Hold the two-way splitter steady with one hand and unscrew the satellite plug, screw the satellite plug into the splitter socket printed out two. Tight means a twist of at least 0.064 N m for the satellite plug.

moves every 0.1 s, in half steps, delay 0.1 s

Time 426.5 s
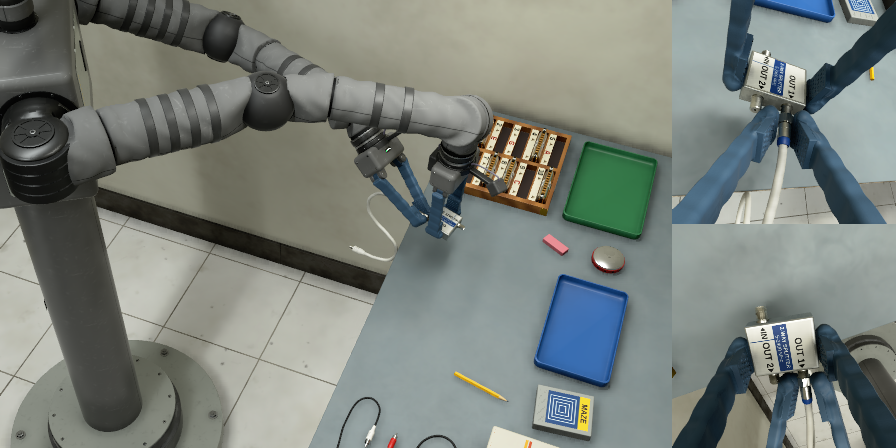C548 R555834553497600503445501416054e474759550 L546834554557561444451471418011e446798644

L496496494413482557500
L496494494415482557500
L496494494415482557500
L496492496415482557500
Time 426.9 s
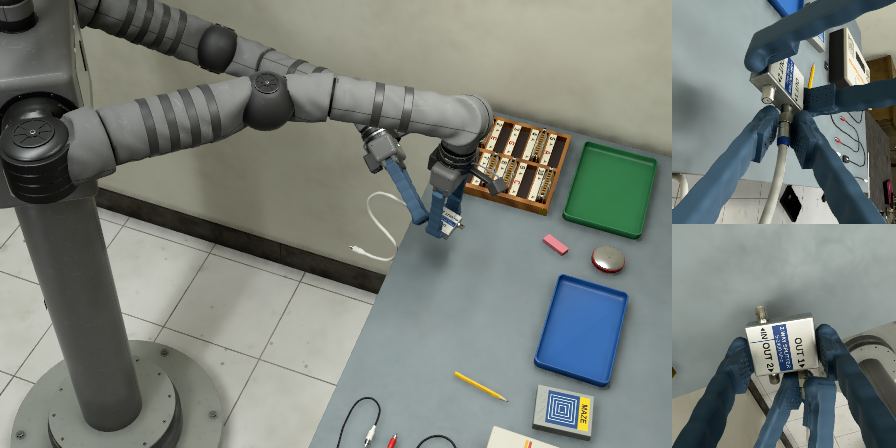C548 R555834553497600503445500416054e474759550 L546834553545543422478420444011e442805643

L498494498421484551500
L498494498437488541500
L498496498456492529500
L498498498478496516500
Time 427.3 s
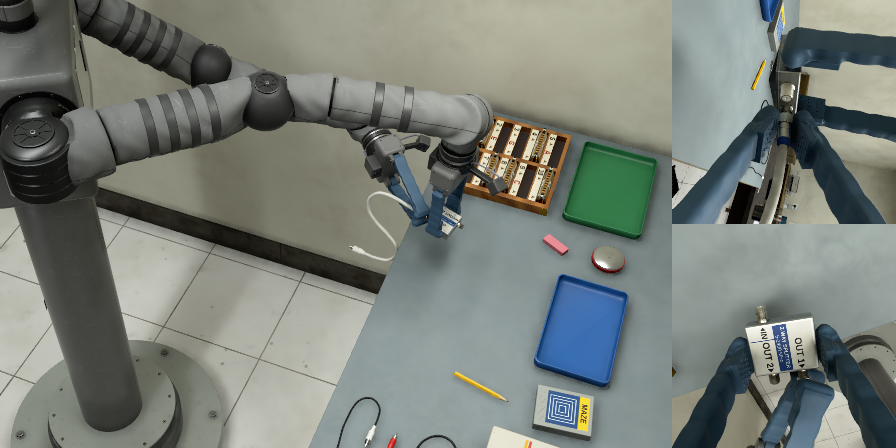C548 R555834553497600502445500416054e474759550 L546832553544518412508402484011e438813636

hold
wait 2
L498502500502500500510
hold
hold
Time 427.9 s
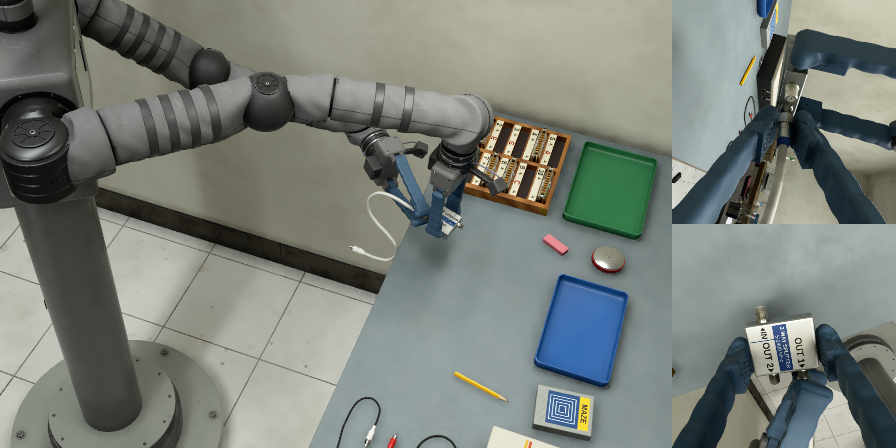C548 R555833553496600502445500416054e474760550 L546832553544514411513401491011e437814634

hold
hold
hold
L500500498506502494500
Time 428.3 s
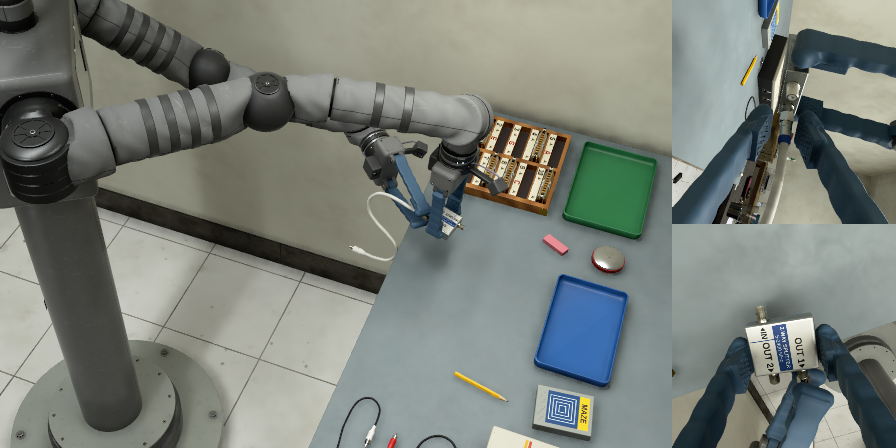C548 R555834553497600502445500416054e474760550 L545832553544514411513401491021e437814635

L500502500522504482500
L498504502545510467500
L494506506575514451500
L492506508595518438500
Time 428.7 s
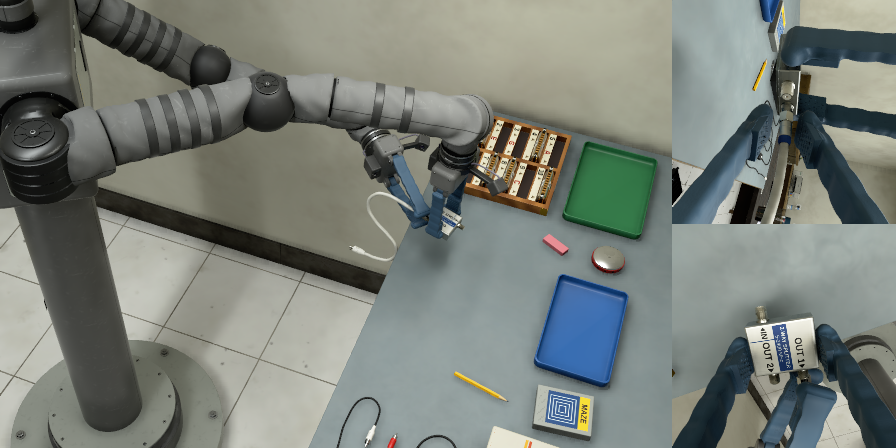C548 R555834553497600502445500416054e474760550 L545833553543523413500403475021e438813636

L494506508607520430500
L498508508609520428500
L502506510611520428500
L504504510611520428500
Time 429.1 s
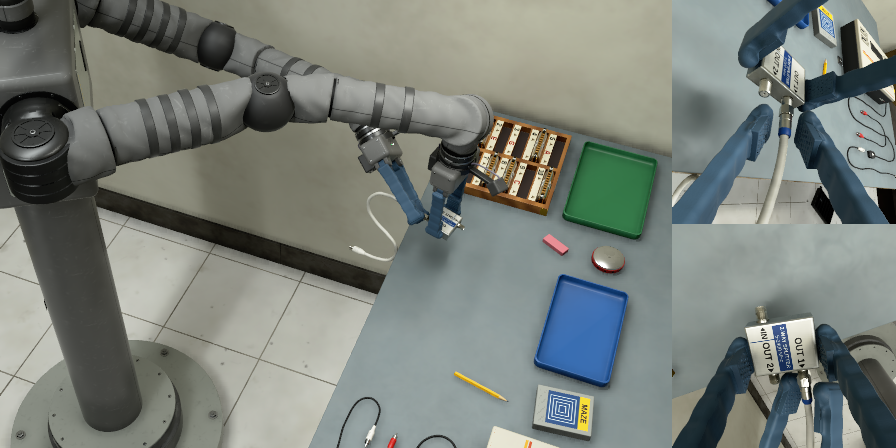C548 R555834553497600502445500416054e474760549 L544834554551553432461444427021e442805645

L508500512611518428500
L508500510611518428500
L508496510611518428500
L508494508611518428500
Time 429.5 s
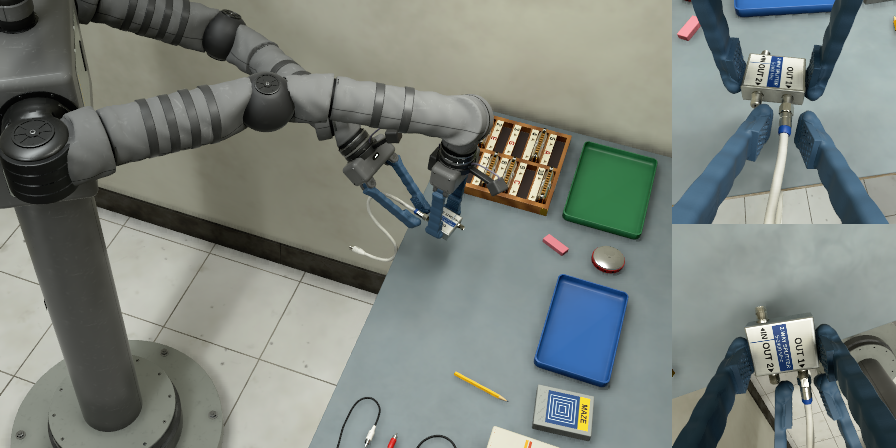C548 R555834553497600502445500416054e474760549 L545835556571561464443519420021e446798645

L508492508611518428500
L508490502609518428500
L512492498609518428500
L512492496601518434500
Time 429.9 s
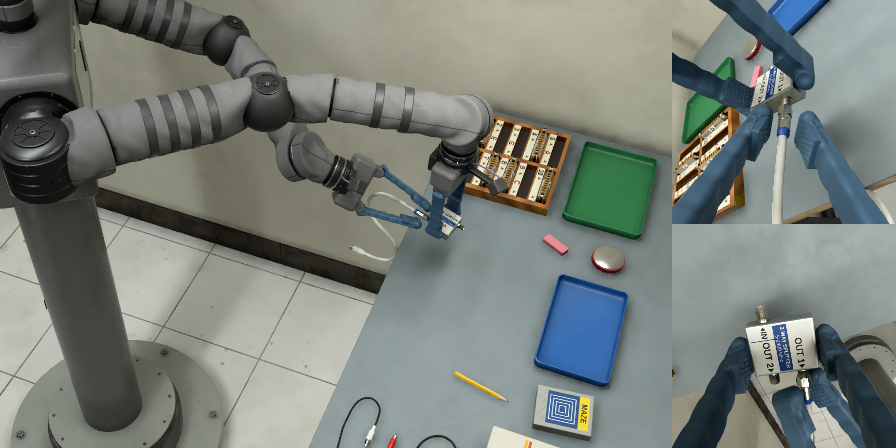C548 R555834553497600502445500416054e474760550 L546834557591540490459582461021e448796638

L510492494581514447500
L504492498555510463486
L502496500530504480500
hold
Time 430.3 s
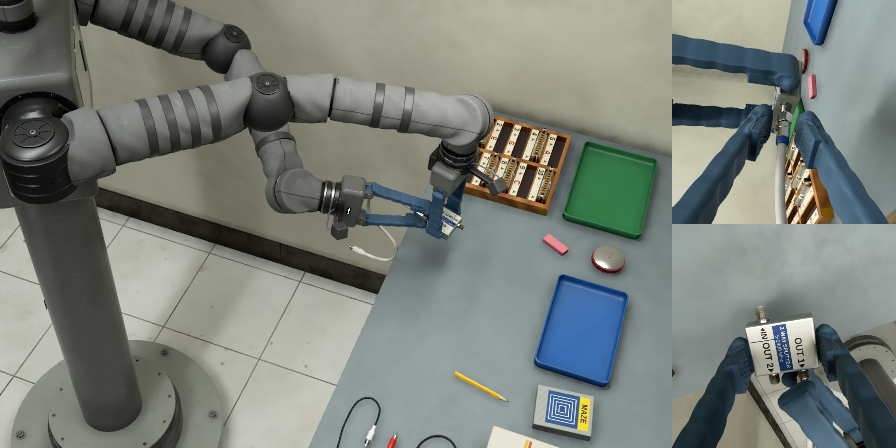C548 R555834553497600502445500416054e474760550 L548832556599514495486599506020e448795631

L500500500
hold
L500502500500500502500
L500502500494500504500
L500502500480498514504
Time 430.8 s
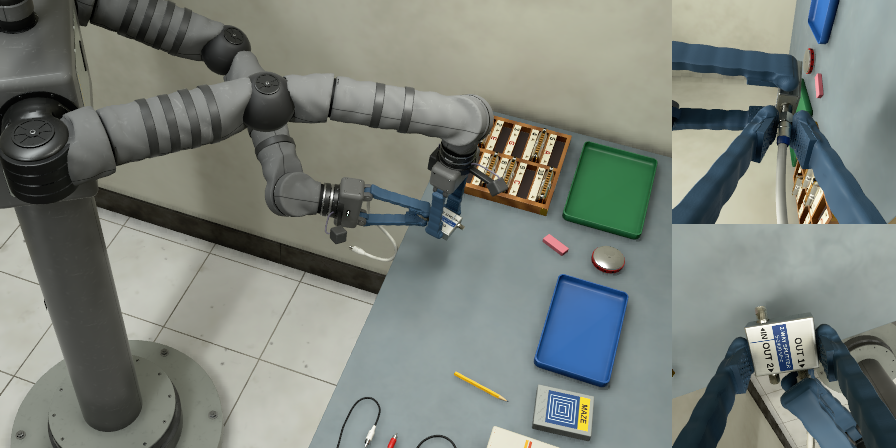C548 R555834553497600502445500416054e474760550 L548832556599512495488599509010e448796630

L498504500462494525500
L498506500441488539500
L498508498425486549500
L498508498415484555500
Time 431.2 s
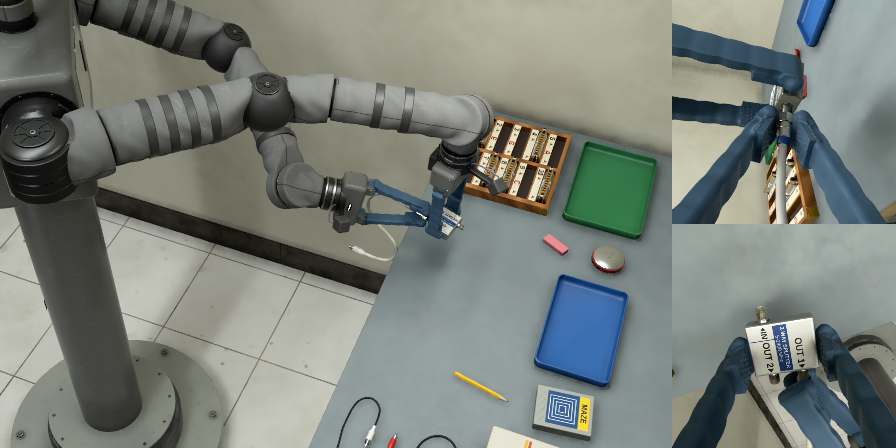C548 R555834553496600502445500416054e474760549 L548833556597524495476596490011e448795632

L498508498413484555500
L496506496413484555500
L496506494413484553500
L496504494413484555500
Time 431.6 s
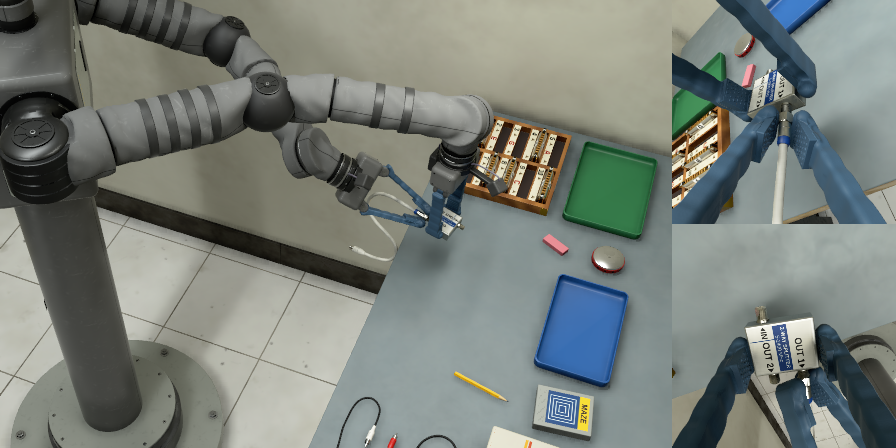C548 R555834553497600503445500416054e474760550 L547834556585551484450566444011e448795637

L496502494413484555500
L494500494413484555500
L494500492413482555500
L496498492413482555500
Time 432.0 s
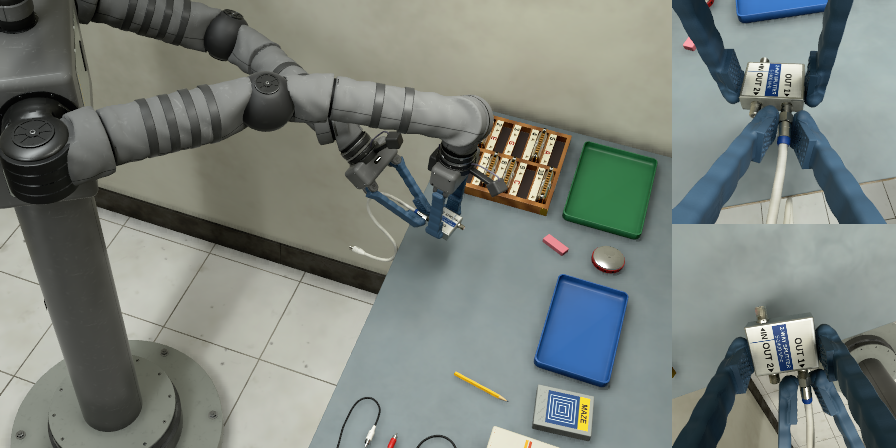C548 R555834553497600503445501416054e474760550 L547835555567562461443509418011e447796643

L496496492413482557500e482534506
L496496494413484557500
L496494494413484557500
L496494494413482555500
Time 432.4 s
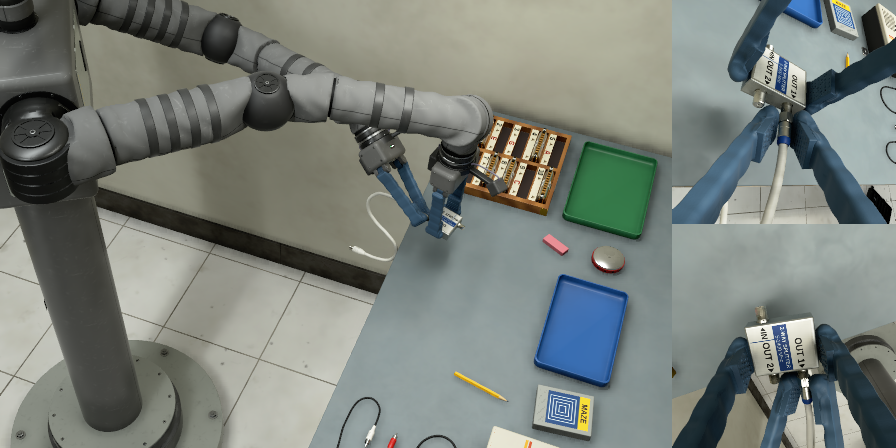C548 R555834553497600503445501416054e474759550 L546834554551555435459449424011e444801645

L496492496413482557500
L498492496415482557500
L498492498421486553500
L500494498437488543500
